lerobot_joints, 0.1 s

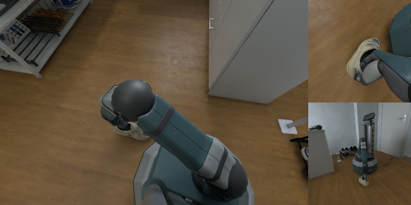R joints -78 54 100 26 155, 168 507 128, -13 58 -80, 17 -78 -60, 6, tips 16 37 123, 20 59 125, 4 57 125. Torso joints 16. Base. Head 20 63. Camera -1 195 947, 43 15 -89, 34 -94 0
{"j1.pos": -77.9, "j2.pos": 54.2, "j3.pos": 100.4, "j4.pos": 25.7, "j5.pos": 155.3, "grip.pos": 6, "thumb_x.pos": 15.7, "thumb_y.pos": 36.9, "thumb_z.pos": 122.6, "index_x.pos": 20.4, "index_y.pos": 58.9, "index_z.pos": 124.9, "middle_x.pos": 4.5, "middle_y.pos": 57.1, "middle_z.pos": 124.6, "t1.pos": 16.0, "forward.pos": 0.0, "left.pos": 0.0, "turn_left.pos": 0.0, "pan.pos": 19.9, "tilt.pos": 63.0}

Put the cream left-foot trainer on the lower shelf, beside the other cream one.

{"j1.pos": -77.8, "j2.pos": 46.7, "j3.pos": 103.2, "j4.pos": 30.3, "j5.pos": 155.2, "grip.pos": 0, "thumb_x.pos": 16.7, "thumb_y.pos": 49.9, "thumb_z.pos": 117.6, "index_x.pos": 20.4, "index_y.pos": 46.9, "index_z.pos": 119.9, "middle_x.pos": 4.5, "middle_y.pos": 51.1, "middle_z.pos": 121.6, "t1.pos": 16.1, "forward.pos": 0.2, "left.pos": 0.0, "turn_left.pos": 0.0, "pan.pos": 19.9, "tilt.pos": 63.0}
